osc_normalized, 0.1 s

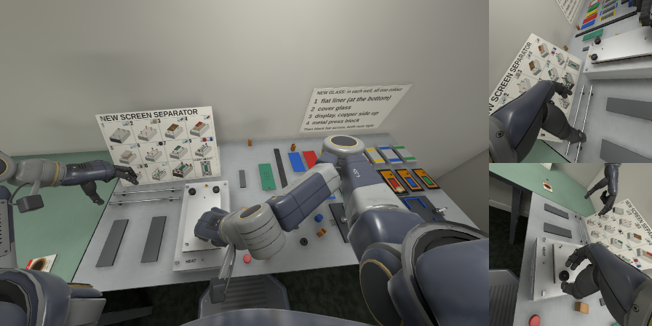R 230 65 133, 0 0 -100, 51 86 0, 32, tips 14 24 125, 24 70 125, 7 70 125, -10 40 62, -21 38 57. L 393 360 172, 0 0 -100, -65 76 0, 86, tips 15 4 125, 23 -97 126, 7 -97 125, -10 -40 66, -22 -39 60. Base. Head -6 52. Camera 108 -6 622, 62 -6 -78, -10 -99 0

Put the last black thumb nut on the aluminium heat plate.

[0.001, 0.000, 0.002, 0.000, 0.000, 0.000, 0.35, 0.000, 0.000, 0.000, 0.000, 0.000, 0.000, 0.000, 0.000, 0.000, 0.000, 0.000, 0.008, 0.000, 0.000, 0.000, 0.000, 0.000, 0.000, 0.000, 0.000, 0.000, -0.79, 0.000, 0.000, 0.000, 0.000, 0.000, 0.000, 0.000, 0.000, 0.000, 0.000, 0.000, 0.000, 0.000, 0.000, 0.000, 0.000, 0.000, 0.000, 0.000, 0.000]
